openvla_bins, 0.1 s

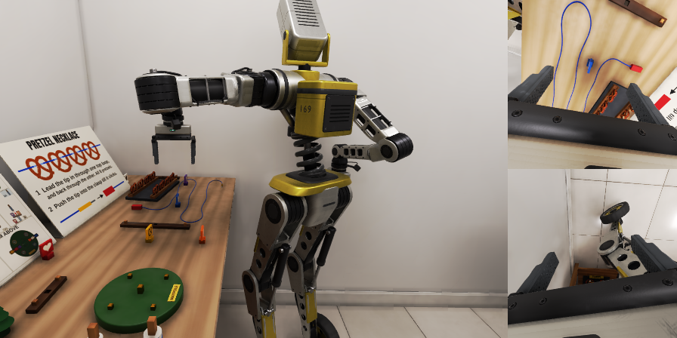R 376 122 1277, -2 96 28, 31 27 -91, 110. L -271 -30 957, -3 96 27, -99 1 -15, 110. Base. Camera 1208, 4 -96 -27

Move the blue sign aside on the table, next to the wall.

128 128 128 128 128 128 255 128 128 127 128 128 128 255 130 128 125
